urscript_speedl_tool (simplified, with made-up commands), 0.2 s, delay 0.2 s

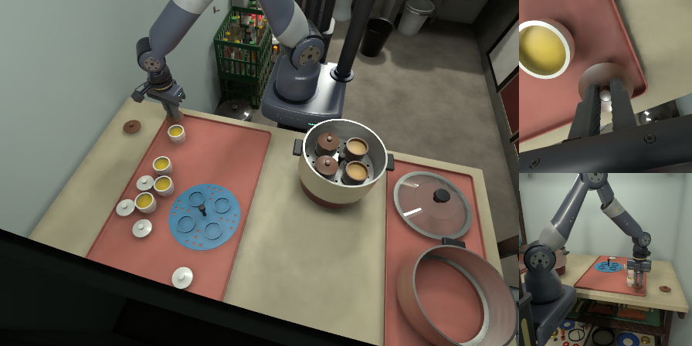R -283 685 644, 0 100 1, -92 0 40, 14. Base. Camera 738, 1 86 52, 100 -1 0

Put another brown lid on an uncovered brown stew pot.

speedl(in_tool([0.002, -0.115, -0.181, 0.00, 0.00, 0.00]), a=5)
rq_move(255)
set_base([0.000, 0.000, 0.00])
